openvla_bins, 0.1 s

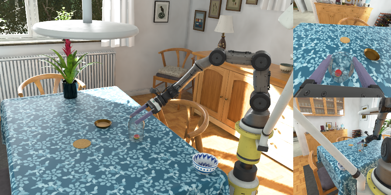R -60 107 1389, -82 56 -10, -35 -36 87, 69. Camera 722, 5 -93 -36

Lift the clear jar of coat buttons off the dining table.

128 126 127 128 128 128 190
